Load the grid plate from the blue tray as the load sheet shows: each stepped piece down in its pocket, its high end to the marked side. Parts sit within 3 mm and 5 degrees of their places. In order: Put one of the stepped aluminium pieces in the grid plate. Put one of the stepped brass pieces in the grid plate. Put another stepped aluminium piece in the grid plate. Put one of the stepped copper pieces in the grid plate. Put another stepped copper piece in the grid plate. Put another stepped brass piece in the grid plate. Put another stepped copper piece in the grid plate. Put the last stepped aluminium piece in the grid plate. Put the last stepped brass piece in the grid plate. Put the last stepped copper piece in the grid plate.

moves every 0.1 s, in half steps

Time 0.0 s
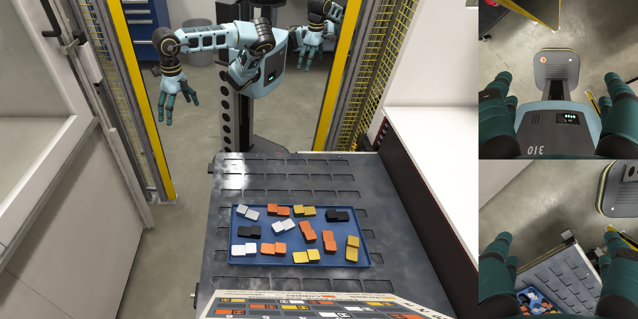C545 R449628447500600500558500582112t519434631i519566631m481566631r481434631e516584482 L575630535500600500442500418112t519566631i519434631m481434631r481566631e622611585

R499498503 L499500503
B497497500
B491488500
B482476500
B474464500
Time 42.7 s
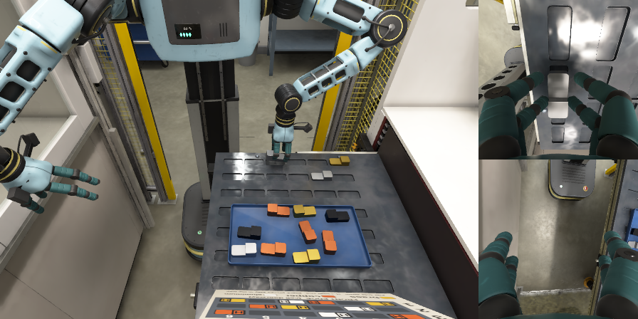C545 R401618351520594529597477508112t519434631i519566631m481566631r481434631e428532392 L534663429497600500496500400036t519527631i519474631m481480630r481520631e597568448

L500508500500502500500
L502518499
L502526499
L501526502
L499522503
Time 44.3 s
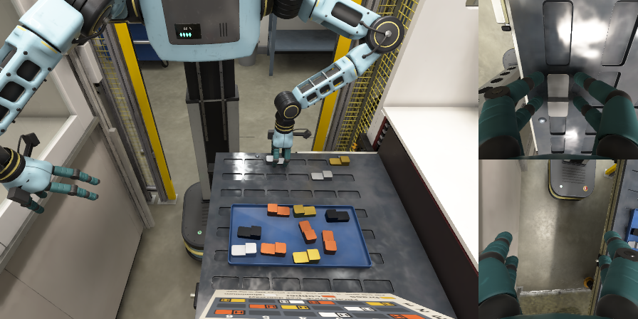C545 R401618351520594529597477508112t519434631i519566631m481566631r481434631e428532392 L534669429497600500495500400036t519527631i519474631m481471630r481529631e596571446

Lm500502500r500498500
hold
hold
Lm500501501
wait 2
L498480501
L501460497500496500500
L503436476501470497500
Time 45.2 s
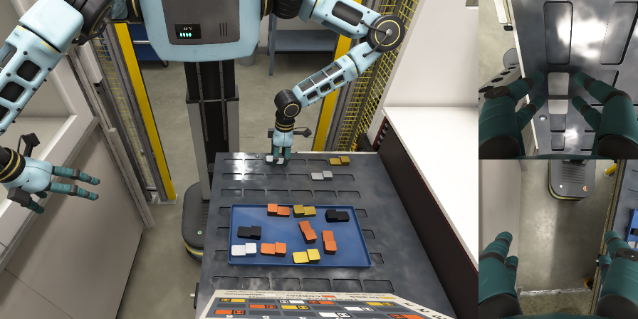C545 R401618351520594529597477508112t519434631i519566631m481566631r481434631e428532392 L534667429497600500496500400036t519527631i519474631m481473631r481527631e597570446

L508426447501440497500
L512438410501418494500
L517458381501408494500e491490461
L521478361504404495500e480500441
L521488351502404496500e473506434
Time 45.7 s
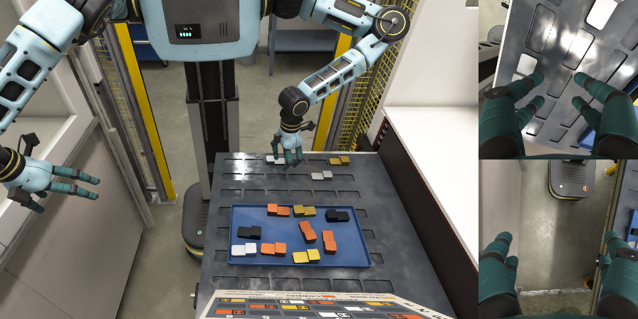C545 R401618351520594529597477508112t519434631i519566631m481566631r481434631e428532392 L537657411500600501545500411036t519527631i519474631m481473631r481527631e596566443

L522494349502402496500e466512431
L521496351502404496500
L521496351502404496500
L522498353502404496500
L521502359503404498500
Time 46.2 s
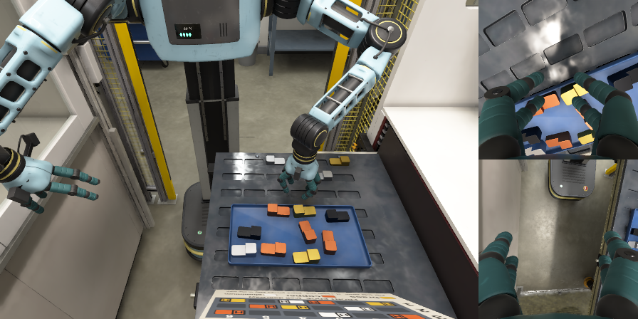C545 R401618351519594528597477508112t519434631i519566631m481566631r481434631e428531392 L541656381501600505591501459036t519527631i519474631m481473631r481527631e589569429

L519506370503406498500
L516514394502416499500
L511520423501430497500
L507518457499454498500
hold
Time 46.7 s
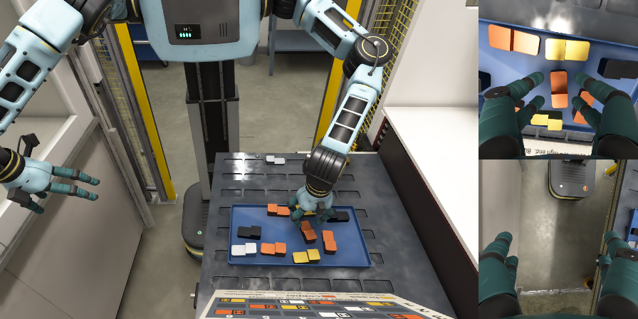C545 R401618351520594529597477508112t519434631i519566631m481566631r481434631e428531392 L544659360499600508599500514036t519527631i519474631m481473631r481527631e578574419

hold
hold
hold
hold
L500518500
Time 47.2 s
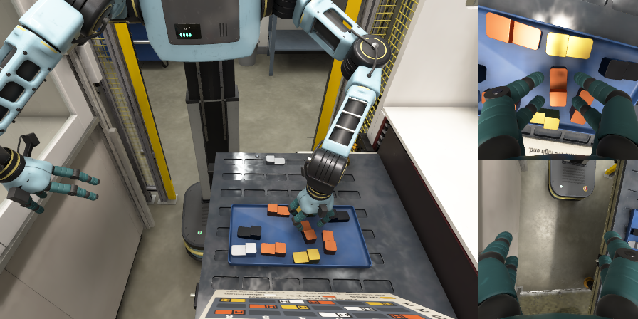C545 R401618351520594529597477508112t519434631i519566631m481566631r481434631e428531392 L545659359499600507598500517036t519527631i519474631m481473631r481527631e577574419

L502534499499502498500
L500540500
L501534502
L499520503
hold
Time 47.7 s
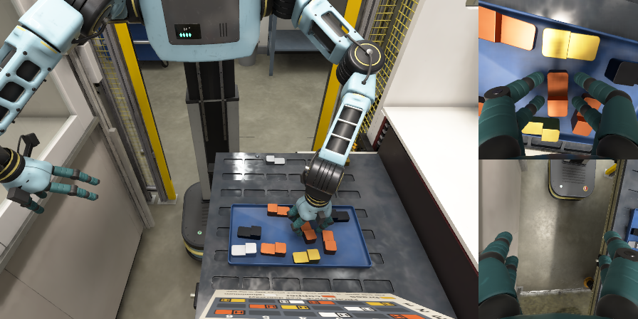C545 R401618351520594529597477508112t519434631i519566631m481566631r481434631e428531392 L545666359499600507599499517036t519527631i519474631m481473631r481527631e574577418

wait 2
Lm500507500r500493501
Lm500512498r500490499
Lm500515496r500485496
Lm500514495r500486495
Lm500514495r500486495
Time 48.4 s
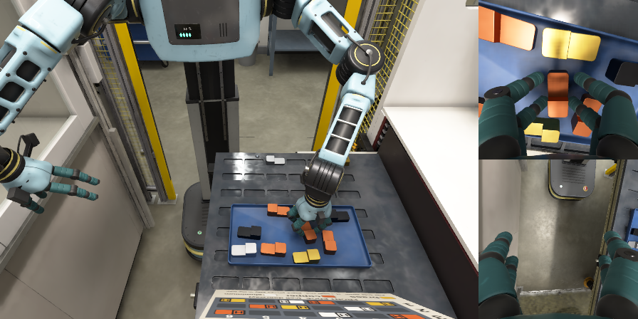C545 R401618351520594529597477508112t519434631i519566631m481566631r481434631e428531392 L545666359499600507599499517036t519527631i519474631m481480631r481520630e574578418

L499498503m500514495r500486495
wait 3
L499478503
L503458505500506500500
L520434516498540501500
L541420533498578501500e556452530
L575432558500608500500e572448551
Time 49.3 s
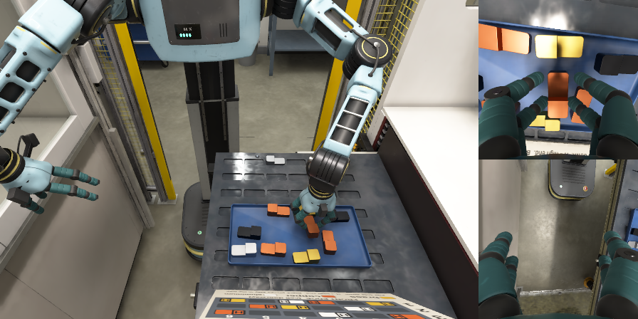C545 R401619351520594529597477508112t519434631i519566631m481566631r481434631e428531392 L548658360500600506600500500036t519527631i519474631m481480631r481520630e580573420

L599452576500622500500e577448569
L615476589500626500500
L623490594501628502500
L624498596501628502500
L623504594501626502500
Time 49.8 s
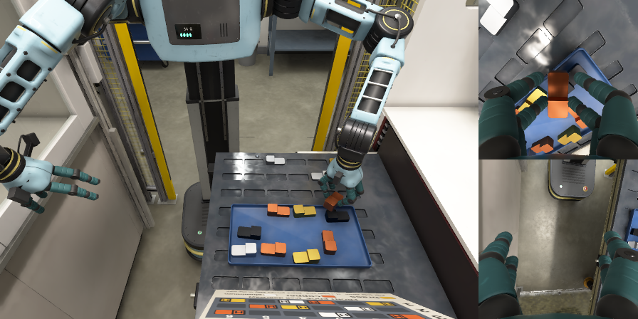C545 R401618351520594529597477508112t519434631i519566631m481566631r481434631e428531392 L570653377504600503564500423036t519527631i519474631m481480631r481520630e595564438

L614516588500626500500
L598532579500620500500
L569546557502588499500
L540552536
L518540517
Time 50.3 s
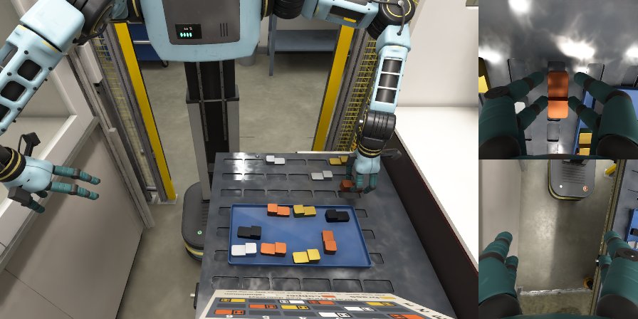C545 R401618351520594529597477508112t519434631i519566631m481566631r481434631e428532392 L588660390505600500498501400036t519527631i519474631m481480631r481520630e600560451

hold
L499504503
hold
hold
L497496502498500501500
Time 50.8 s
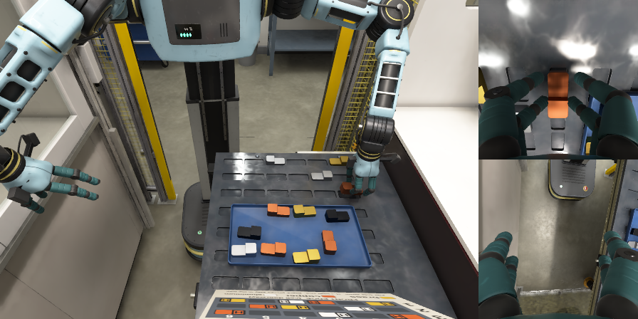C545 R401618351520594529597477508112t519434631i519566631m481566631r481434631e428531392 L589663391505600501496501400036t519527631i519474631m481480631r481520630e600562450

L497498502
L496506501
L496516501500502500500
L496522501
L498522501
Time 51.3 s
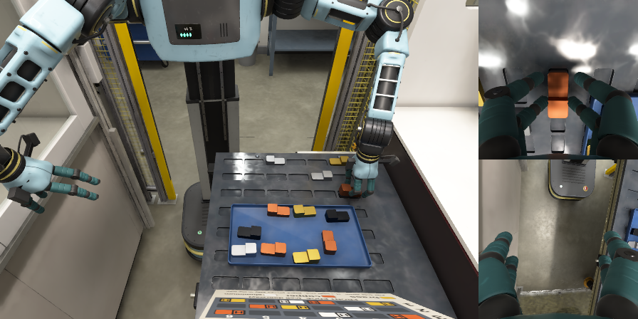C545 R401618351519594529597477508112t519434631i519566631m481566631r481434631e428531392 L589666391505600500495501400036t519527631i519474631m481480631r481520630e599563449

L498516501
L498512501
L497506502
L497502502
hold
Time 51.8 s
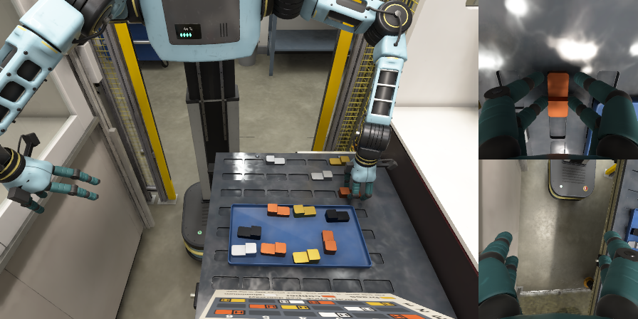C545 R401618351520594529597477508112t519434631i519566631m481566631r481434631e428531392 L589669391505600500495501400036t519527631i519474631m481480631r481520630e599564448

hold
Lm500493500r500507500
Lm500491500r500509500
Lm500491500r500509500
L497500502r500506500
Lm500499500r500501500
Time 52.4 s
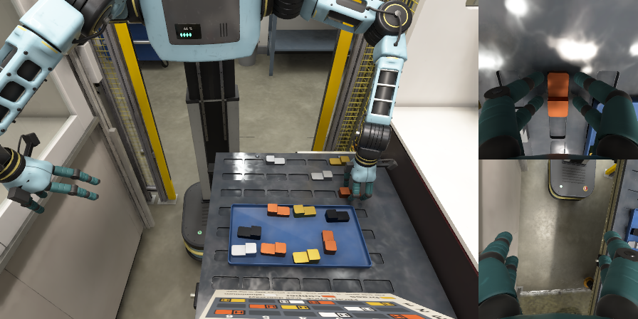C545 R401618351520594529597477508112t519434631i519566631m481566631r481434631e428531392 L589669391505600500495500400036t519527631i519474631m481471631r481529630e599564448

Lm500502500r500498501
hold
L499498503
hold
hold
L498478501
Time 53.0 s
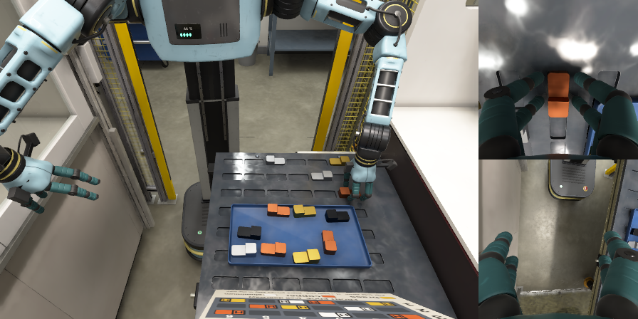C545 R401618351520594529597477508112t519434631i519566631m481566631r481434631e428531392 L589669391505600500495501400036t519527631i519474631m481473631r481527631e599564448

L495456496499494498500
L479436476499464498500
L460428450499428498500
L436442418500400500500e478508435
L419462393502388499500e459522402
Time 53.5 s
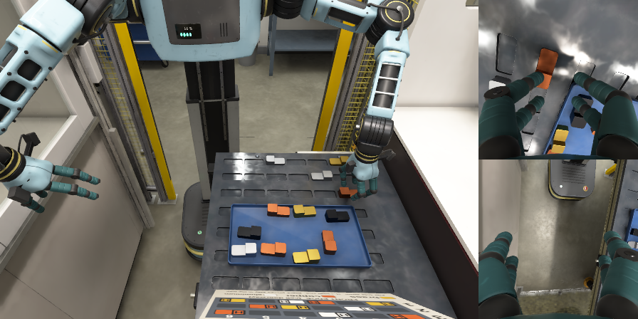C545 R401618351519594529597477508112t519434631i519566631m481566631r481434631e428532392 L584658384505600501526500403036t519527631i519474631m481473631r481527631e598562446

L406480377502384499500e440532381
L404492374502382499500e425536377
L405498378501382497500
L411502388501386497500
L427510412499398498500
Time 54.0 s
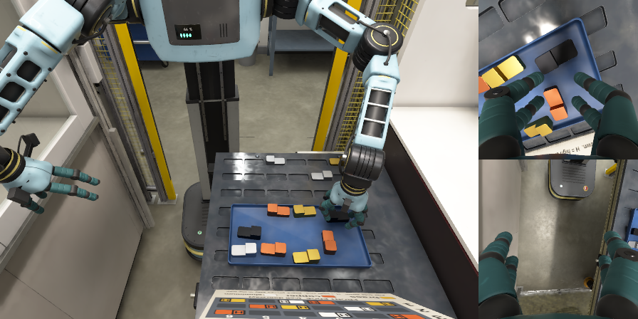C545 R401618351519594528597477508112t519434631i519566631m481566631r481434631e428531392 L564657357503600507591501459036t519527631i519474631m481473631r481527631e584569423

L445520436499416498500
L468518463497444499500
L484512484
hold
hold
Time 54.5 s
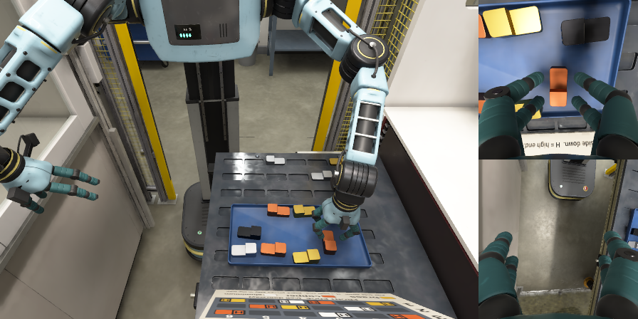C545 R401618351520594529597477508112t519434631i519566631m481566631r481434631e428531392 L558660351501600507599500490036t519527631i519474631m481473631r481527631e575573415

hold
L501498502500500500500
hold
hold
hold
L499516503
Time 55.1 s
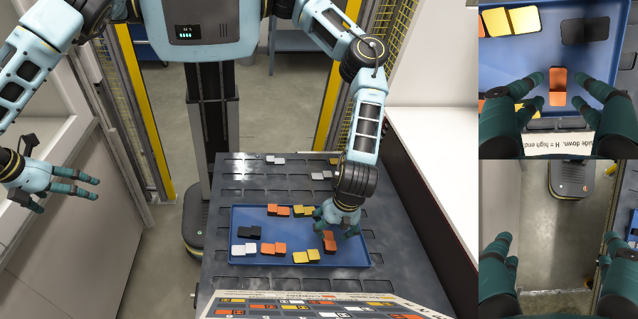C545 R401618351520594529597477508112t519434631i519566631m481566631r481434631e428531392 L559660351500600507599500490036t519527631i519474631m481473631r481527631e575573415

L499532503
L498538504
L497532502
hold
L499508503
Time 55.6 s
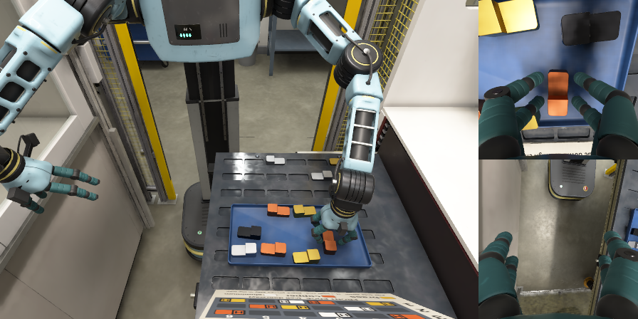C545 R401618351520594529597477508112t519434631i519566631m481566631r481434631e428531392 L559666351500600507599500490036t519527631i519474631m481473631r481527631e571576414

hold
hold
hold
Lm500508500r500491500
Lm500510499r500488498
Lm500514496r500485496
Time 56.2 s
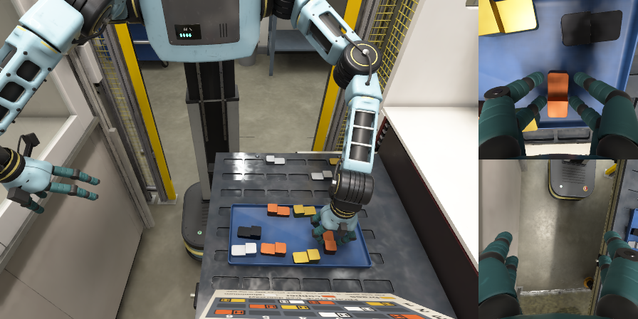C545 R401618351520594529597477508112t519434631i519566631m481566631r481434631e428531392 L559666351500600507599500490036t519527631i519474631m481478631r481521631e571576414

Lm500514495r500486495
Lm500514495r500486495
Lm500514495r500486495
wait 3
L499478503
L497458507499504498500
L496434527499524498500
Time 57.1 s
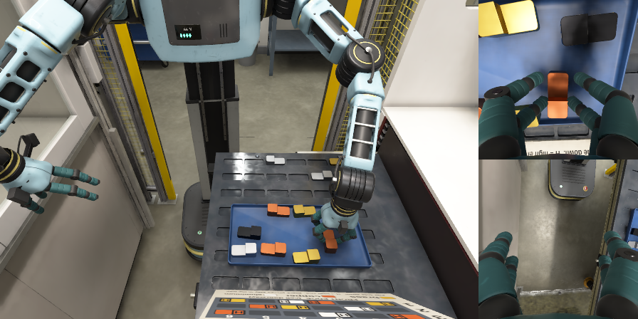C545 R401618351520594529597477508112t519434631i519566631m481566631r481434631e428531392 L559664351501600507599500490036t519527631i519474631m481479630r481520630e573575415

L493422555500548500500
L493432594500566500500
L489452625501574502500
L487474646501576502500
L485488654501576502500
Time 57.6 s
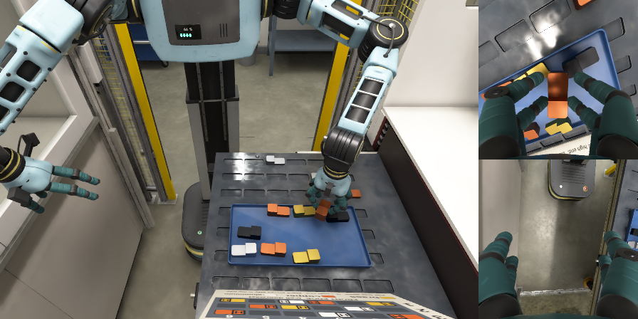C545 R401618351520594529597477508112t519434631i519566631m481566631r481434631e428531392 L557653371504600505584499446036t519527631i519474631m481479630r481520630e588567428

L486496656501578502500
L484498657502578503500
L484498657502578503500
L484498657502576503500
L484498657503576501500
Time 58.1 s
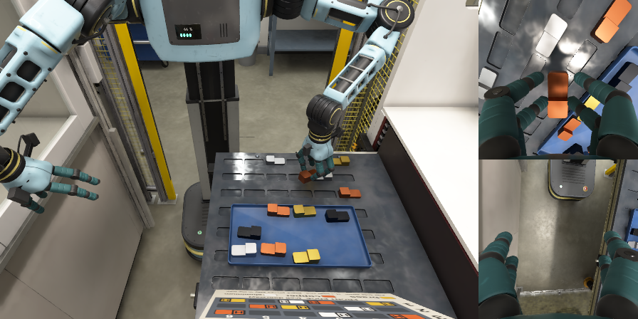C545 R401618351520594529597477508112t519434631i519566631m481566631r481434631e428532392 L555653402505600502545499411036t519527631i519474631m481479630r481520630e599562447

L485502654503576501500
L484516643503578501500
L487532624501572502500
L490548590501552502500
L493554555
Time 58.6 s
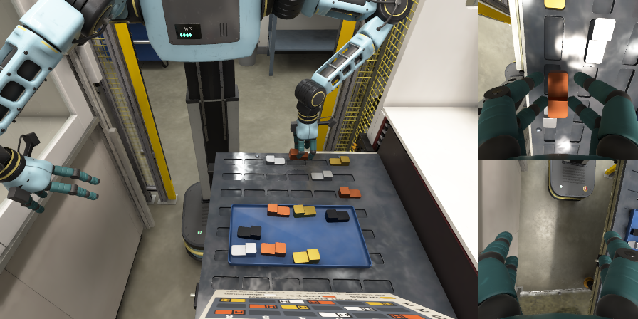C545 R401618351520594529597477508112t519434631i519566631m481566631r481434631e428532392 L553657425506600500501500400036t519527631i519474631m481479630r481520630e602559461

L496540527501512502500
L497522509
hold
hold
hold
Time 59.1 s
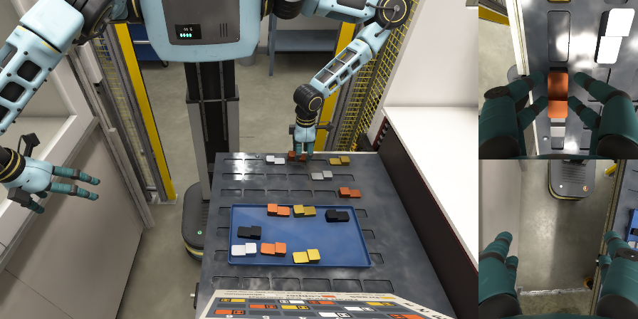C545 R401618351520594529597477508112t519434631i519566631m481566631r481434631e428532392 L553663428505600500496500400036t519527631i519474631m481479630r481520630e601561459

L498506501
L498516501e497506485
L500522500e496508479
L500522500e495510482
L498518501
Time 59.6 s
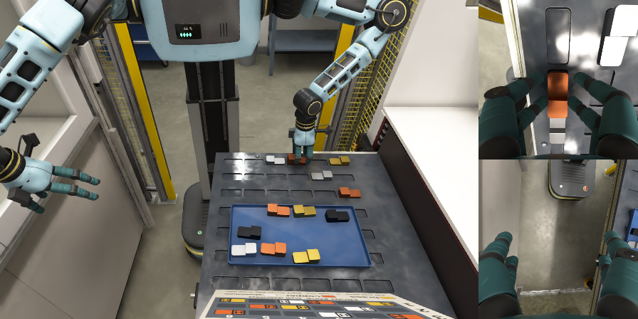C545 R401618351520594529597477508112t519434631i519566631m481566631r481434631e428532392 L553667428505600500496500400036t519527631i519474631m481479630r481520630e601562457

L498514504
L497508502
hold
hold
hold
Lm500493500r500507500
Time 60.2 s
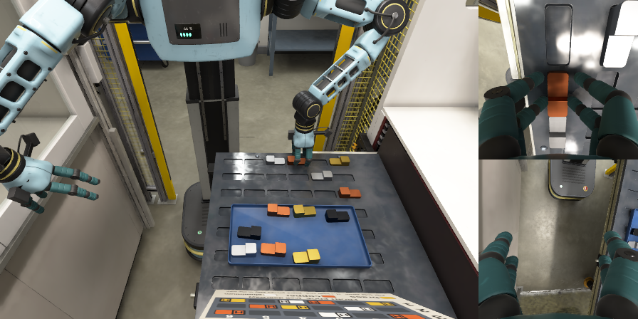C545 R401618351520594529597477508112t519434631i519566631m481566631r481434631e428532392 L553669428505600500496500400036t519527631i519474631m481479630r481520630e600563456

Lm500491500r500509500
Lm500491499r500509499
L499500503m500494500r500507500
Lm500500501r500501500
Lm500502501r500499501
Lm500503501r500498501
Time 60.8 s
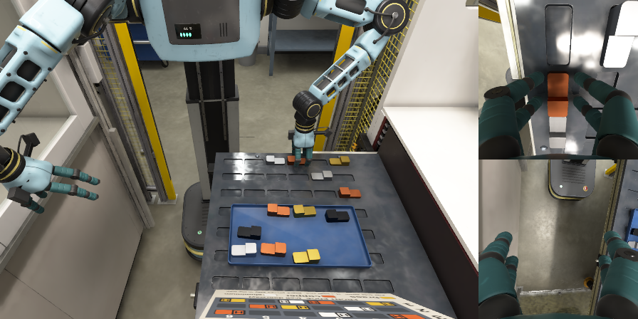C545 R401618351520594529597477508112t519434631i519566631m481566631r481434631e428532392 L553669428505600500496500400036t519527631i519474631m481472631r481528631e600563456

hold
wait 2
L498482501
L498462497
L496440476500498500500
L496430450500496500500
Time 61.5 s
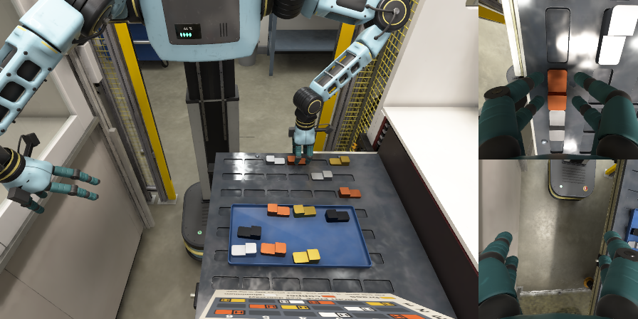C545 R401618351520594529597477508112t519434631i519566631m481566631r481434631e428532392 L553664427505600500496500400036t519527631i519474631m481473631r481527631e601561458

L493440413501496497500
L493460385501494497500
L491478367
L491490360500494500500e472522408
L490494358499494498500
